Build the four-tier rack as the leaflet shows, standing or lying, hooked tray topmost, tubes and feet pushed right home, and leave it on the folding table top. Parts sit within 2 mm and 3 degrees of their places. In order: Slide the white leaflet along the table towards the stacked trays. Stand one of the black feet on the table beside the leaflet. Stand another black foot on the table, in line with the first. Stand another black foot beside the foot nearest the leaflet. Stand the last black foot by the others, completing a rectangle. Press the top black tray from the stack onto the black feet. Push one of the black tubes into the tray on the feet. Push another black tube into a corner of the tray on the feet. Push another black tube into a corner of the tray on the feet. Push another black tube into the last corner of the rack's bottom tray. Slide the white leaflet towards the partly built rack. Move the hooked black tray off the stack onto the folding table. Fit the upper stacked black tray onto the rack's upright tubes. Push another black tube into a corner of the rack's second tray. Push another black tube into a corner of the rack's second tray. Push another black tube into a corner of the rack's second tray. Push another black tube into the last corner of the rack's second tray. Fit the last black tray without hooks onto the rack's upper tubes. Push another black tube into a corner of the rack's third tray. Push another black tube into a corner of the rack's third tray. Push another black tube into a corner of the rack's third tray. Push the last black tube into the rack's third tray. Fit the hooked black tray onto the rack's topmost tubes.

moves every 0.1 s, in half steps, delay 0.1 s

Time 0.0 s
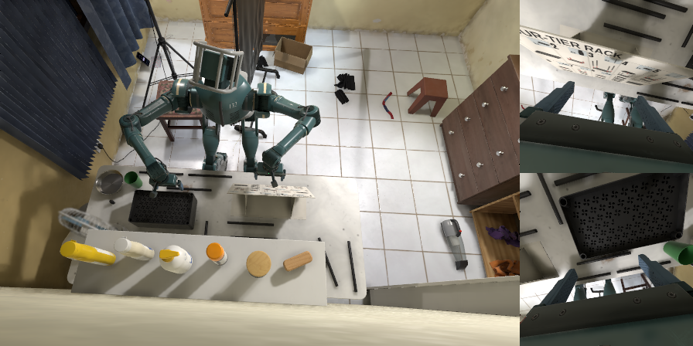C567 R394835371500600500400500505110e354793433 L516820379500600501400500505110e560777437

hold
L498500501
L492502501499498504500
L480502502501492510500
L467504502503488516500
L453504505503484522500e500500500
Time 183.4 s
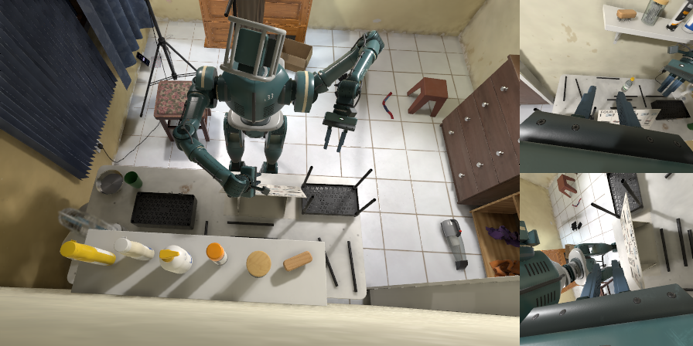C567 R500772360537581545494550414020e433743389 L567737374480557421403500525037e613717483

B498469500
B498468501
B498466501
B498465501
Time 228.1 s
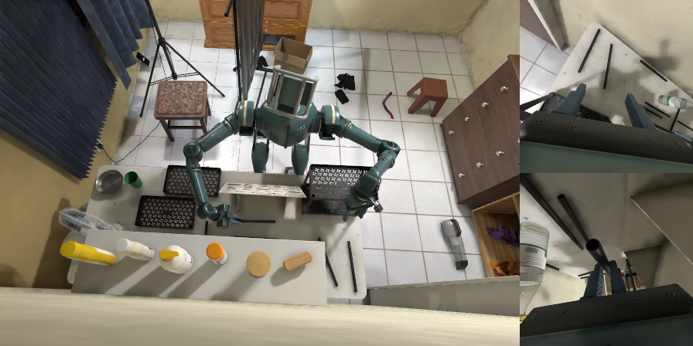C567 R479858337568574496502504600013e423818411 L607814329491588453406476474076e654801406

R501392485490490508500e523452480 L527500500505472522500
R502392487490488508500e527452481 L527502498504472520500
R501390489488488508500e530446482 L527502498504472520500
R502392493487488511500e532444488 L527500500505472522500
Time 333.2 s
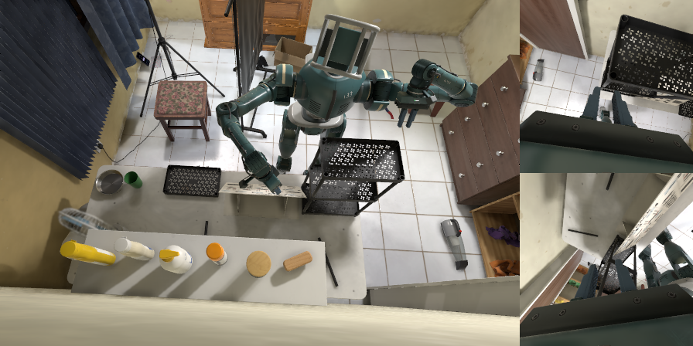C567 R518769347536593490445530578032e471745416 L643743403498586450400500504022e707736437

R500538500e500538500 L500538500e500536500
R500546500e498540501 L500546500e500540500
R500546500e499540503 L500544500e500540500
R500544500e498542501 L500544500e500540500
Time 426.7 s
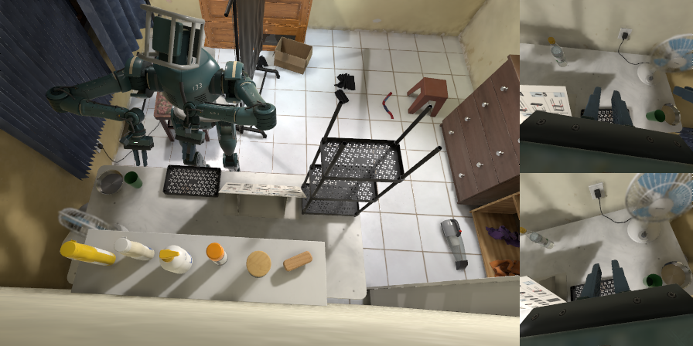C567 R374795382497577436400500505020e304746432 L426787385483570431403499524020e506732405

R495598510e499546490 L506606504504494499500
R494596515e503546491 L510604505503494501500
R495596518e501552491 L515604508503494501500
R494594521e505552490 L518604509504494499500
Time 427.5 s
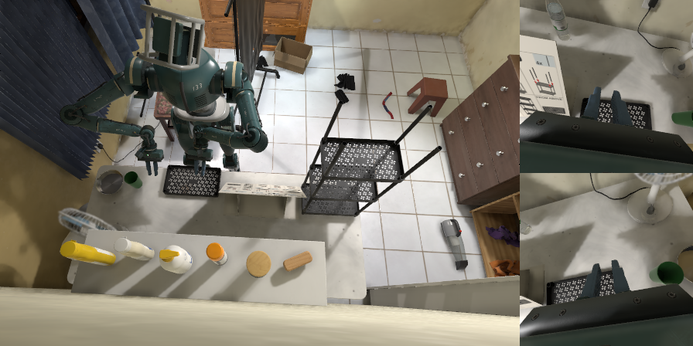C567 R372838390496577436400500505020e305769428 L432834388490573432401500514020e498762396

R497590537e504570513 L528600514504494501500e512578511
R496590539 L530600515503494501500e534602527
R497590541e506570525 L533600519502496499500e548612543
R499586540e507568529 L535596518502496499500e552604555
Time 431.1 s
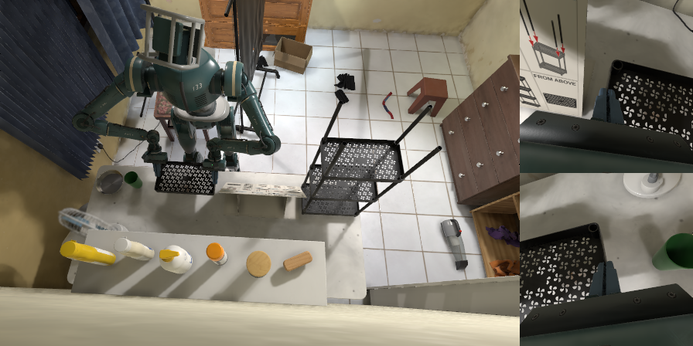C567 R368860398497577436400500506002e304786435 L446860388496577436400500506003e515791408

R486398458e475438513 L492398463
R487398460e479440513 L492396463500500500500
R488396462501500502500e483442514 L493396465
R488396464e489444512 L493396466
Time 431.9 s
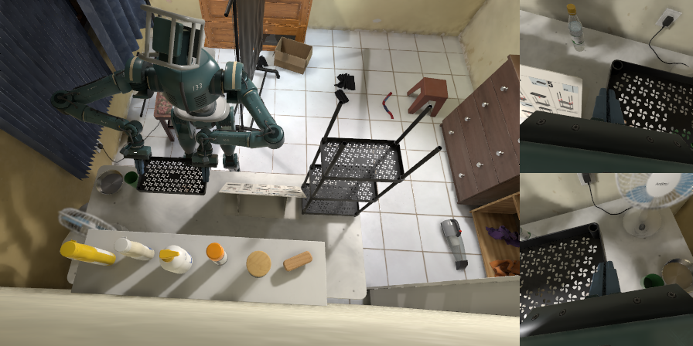C567 R365814382497577436400500505002e296760440 L442815373496577436400500505003e518766404

R493392473e501456504 L498392473e500436506
R493392473e505458503 L499394477e502446508
R496390474e506456500 L501392477
R496390476 L499390479
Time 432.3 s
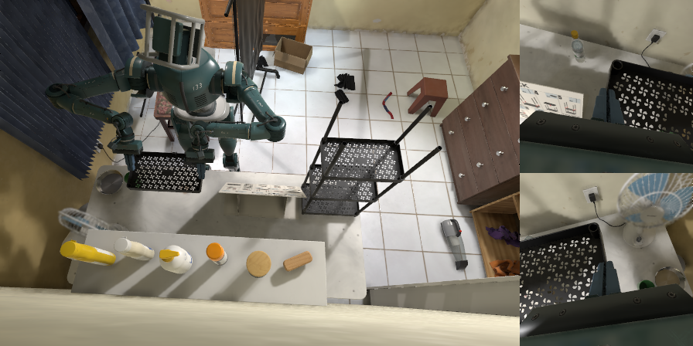C567 R364790377497577436400500504002e297751442 L441791367496576436400500505003e518751405

R498390480 L500390481
R498390482 L501390483
R499390484 L502390487500500500500
R501388485e523452493 L503390489e485448513
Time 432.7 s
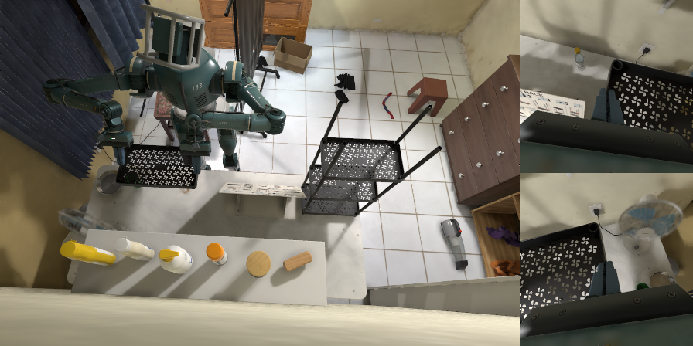C567 R364766373497577436400500505002e300742440 L441767364497576436400500505003e516740407

R503388489e527448493 L503390491e483446514
R503390491e529452491 L506390494
R504390492498500501500e532452489 L507390496
R504388494e535452491 L506390498500500500500
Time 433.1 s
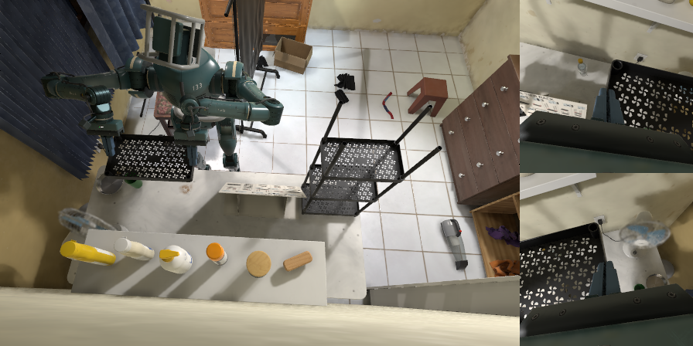C567 R364742371497577436400500504002e305731438 L442742362497576436400500505003e513729409

R506390498e540448493 L506392500e474444523
R509392501e545448496 L509392501e473438532
R509390503e549446496 L510390505e469440533
R510390505e553444502 L509392508500500500500e464438539
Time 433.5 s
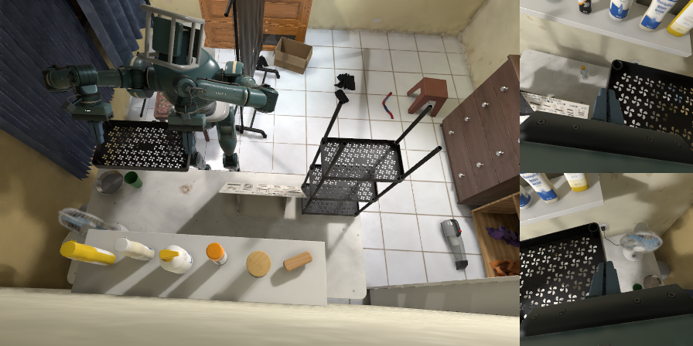C567 R366717371497577436400500504002e314720436 L444718362497576436400500505003e507717415

R511392509e556436517 L510392511e461440542
R514394512e562436522 L511394513e456442546
R513400515e566446516 L512400517500500500500e449448544
R514408512e567454512 L512410517e444460535
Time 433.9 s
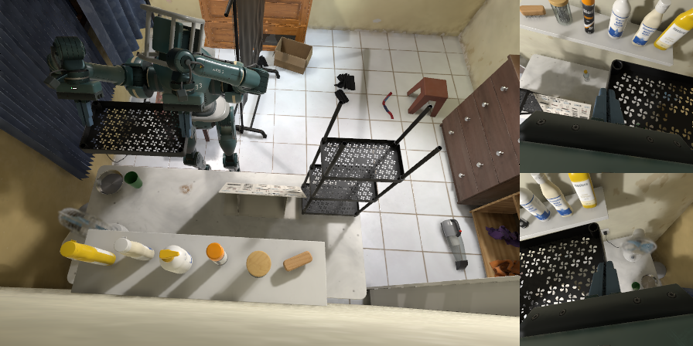C567 R368693373497577436400500504002e327706439 L446694364497576436400500504003e498704424

R512428511e560464510 L509430514
R509452510e543476509 L506452511
R506476504 L502474506
hold
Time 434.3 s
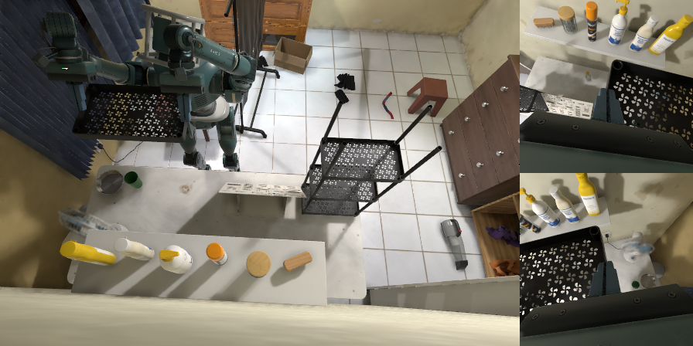C567 R370679376497577436400500505002e340698441 L449680368497577436400500505003e488697430

hold
R501502497
R502500499
hold
B500503500
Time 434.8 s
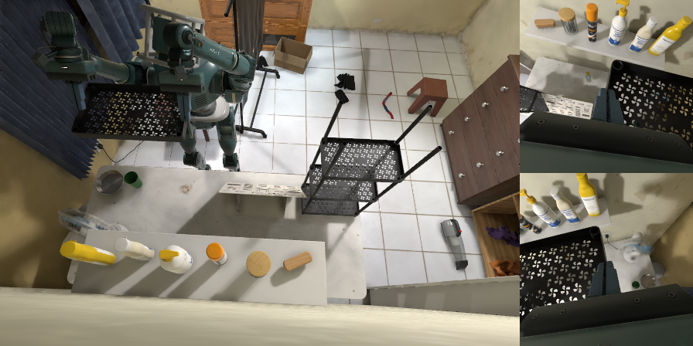C567 R370679376497576436400500505002e341698441 L449680367497576436400500504003e487697431

B499505500
B499507500
B499509500
B499511500
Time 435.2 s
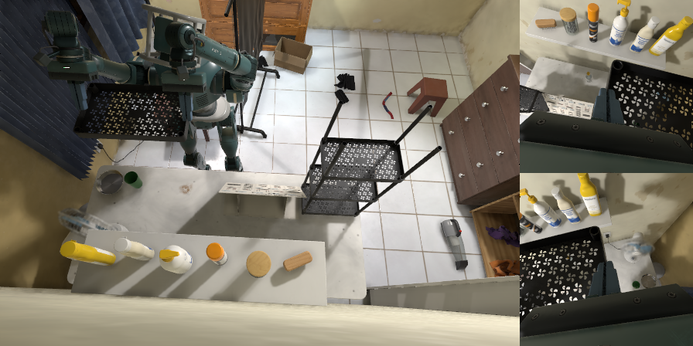C567 R372679376497576436400500505002e343698441 L450680368497576436400500504003e489697431

B499513500
B498515500
B498517500
B498519500
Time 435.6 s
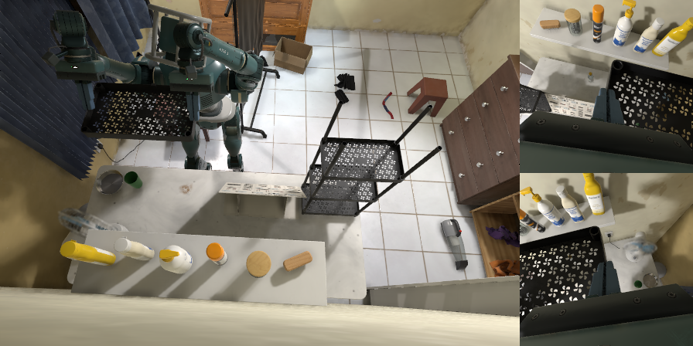C567 R378679376497576436400500505002e349698442 L456680368497576436400500504003e495697431

B498520500
B497522500
B497524500
B497525500
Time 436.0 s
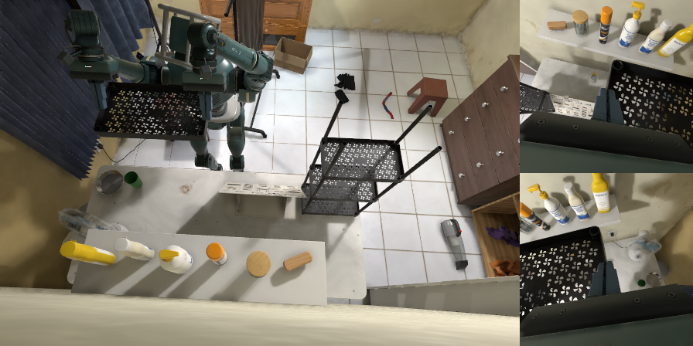C567 R387679377497576436400500505002e358698442 L465680368497576436400500504003e504697432

B497526500
B497529500
B497530500
B496531500
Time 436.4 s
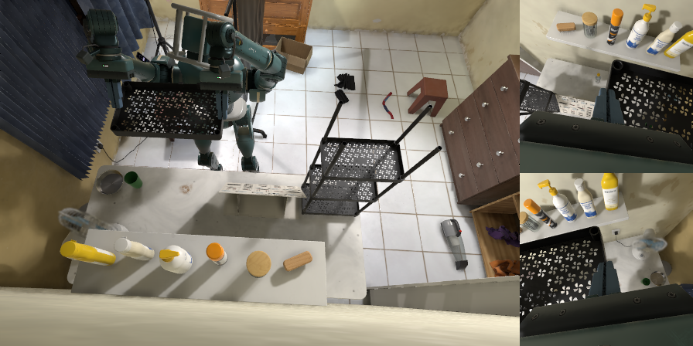C567 R398679378497576436400500505002e369698443 L477680369497576436400500504003e516697433

B496532500
B496534500
B496535501
B496535501
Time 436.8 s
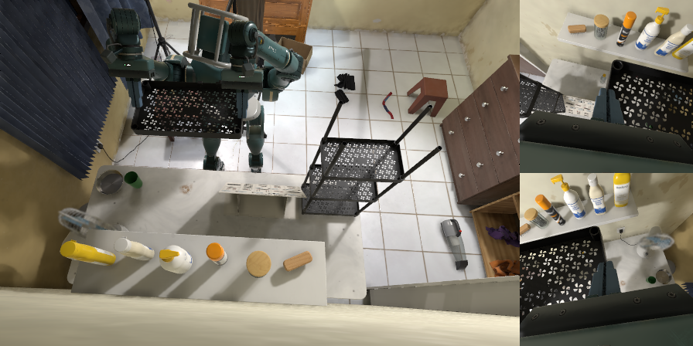C567 R413679379497576436400500505002e384698444 L491680370497576436400500504003e530697434

B496536500
B496537500
B495538500
B495539500
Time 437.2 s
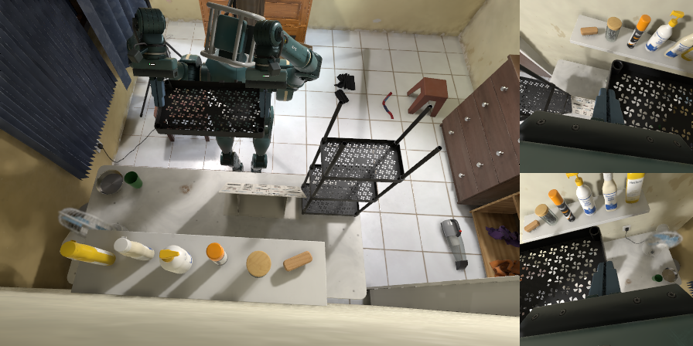C567 R429679380497576436400500505002e400698445 L507680371497576436400500504003e546697435

B496539500
B496540500
B495539500
B495540500
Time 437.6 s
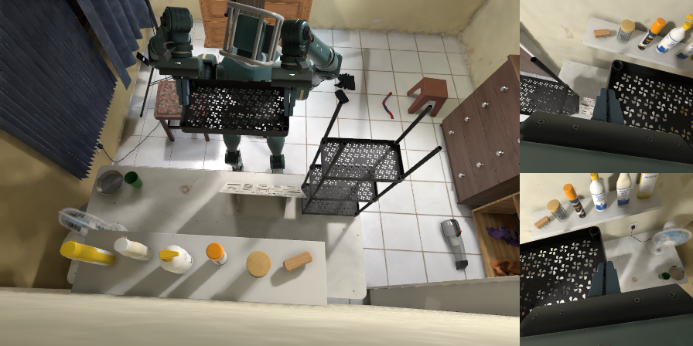C567 R447679381497576436400500505002e418698446 L525680372497576436400500504003e564697436

B495540500
B495540500
B496540500
B496540500
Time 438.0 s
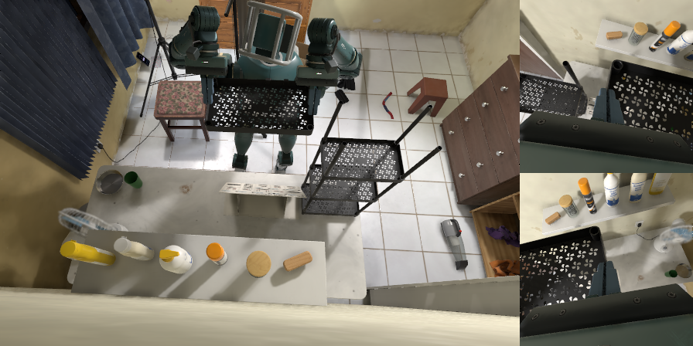C567 R465679382497576436400500505002e435698447 L543680374497576436400500504003e581697437

B495539500
B495539500
B496538500
B496538500
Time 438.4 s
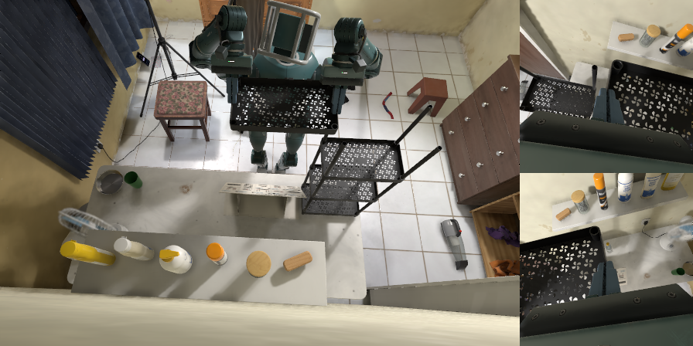C567 R482679383497576436400500505002e453698449 L560680375497576436400500504003e599697438

B496537501
B496537501
B496535500
B496534500
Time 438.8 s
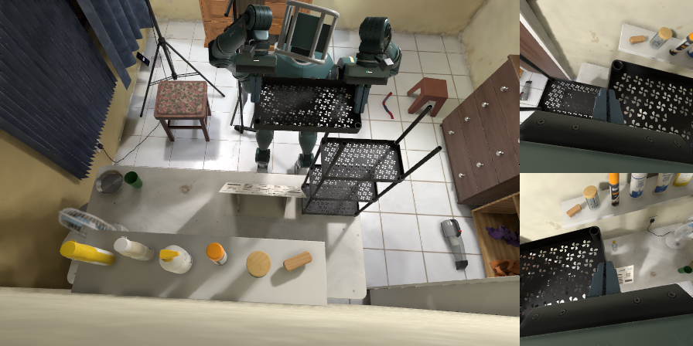C567 R499679384497576436400500505002e469698449 L577680376497576436400500504003e616697439

B496533500
B496532500
B496531500
B496530500
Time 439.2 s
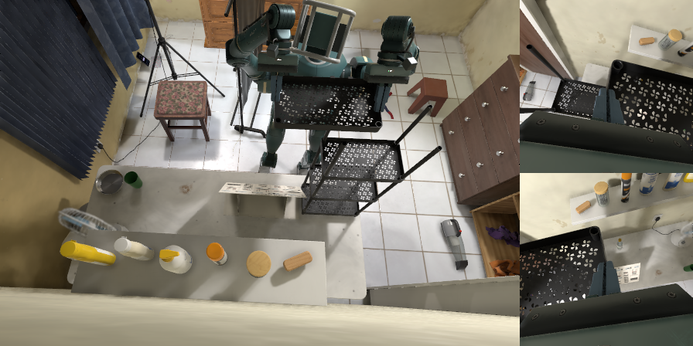C567 R514679385497576436400500505002e484698450 L592680377497576436400500504003e630697441

B497528500
B497526500
B497525500
B497523500
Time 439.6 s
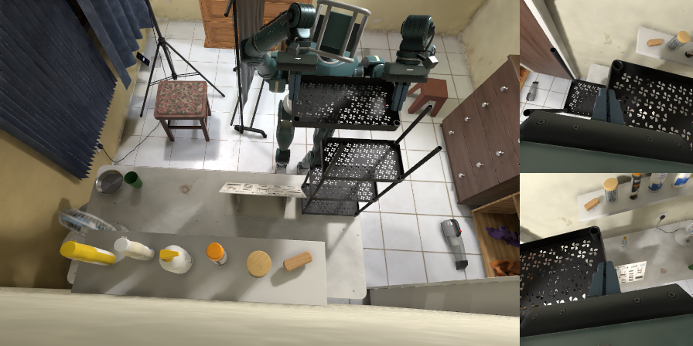C567 R526679386497576436400500505002e497698451 L605680378497576436400500504003e643697441

B498521500
B498520500
B498518500
B498516500
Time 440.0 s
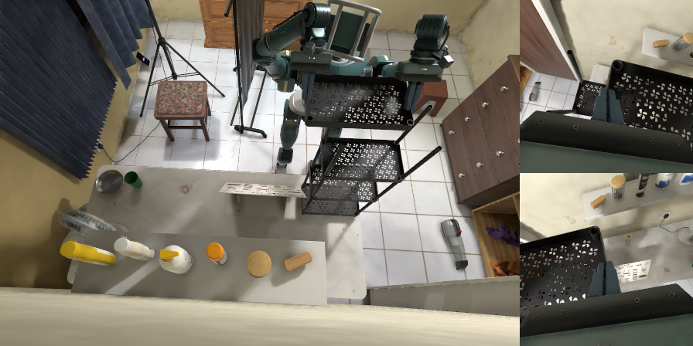C567 R536679387497576436400500505002e506698452 L614680379497576436400500504003e653697442

B498514500
B499513500
B499510500
B499508500
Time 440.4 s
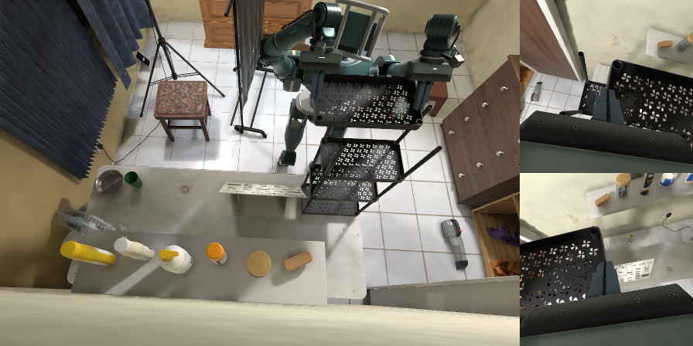C567 R543679387497576436400500505002e513698452 L621680379497576435400500504003e659697443

B499506500
B499504500
B500502500
hold
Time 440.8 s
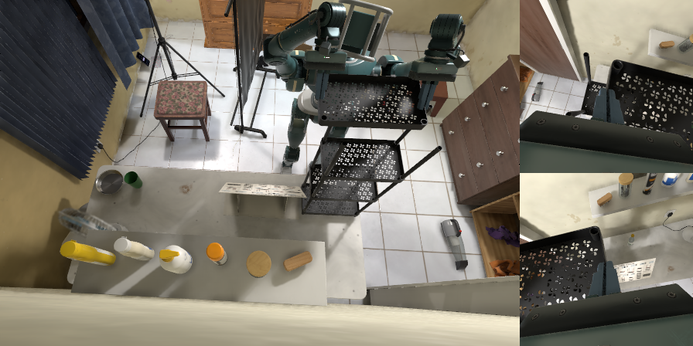C567 R545679387497576436400500505002e516698453 L624680379497576436400500504003e662697443

hold
hold
hold
hold
